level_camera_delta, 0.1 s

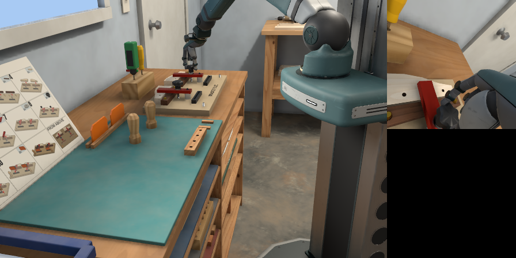R -25 391 1626, -1 100 0, -46 -1 89, 14, tips 3 26 125, 27 66 126, 6 44 70. Base. Camera 1284, -1 39 92, 100 3 0

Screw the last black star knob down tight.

R501500500500500500489t516516495i491486495m500500499 B500500500
